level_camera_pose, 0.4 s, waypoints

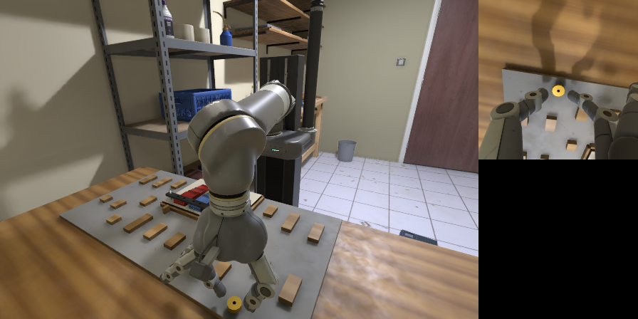R -20 358 292, 0 100 0, -90 0 43, 36, tips 0 -31 176, 30 125 157, 0 28 178, -30 125 157. Base. Camera 408, -1 35 94, 100 3 0
R495589323500600500410500543036t500500500i500500500m500500500r500500500 B500500500

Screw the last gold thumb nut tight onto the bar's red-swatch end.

R495593323500600500410500543027t500505500m500496500
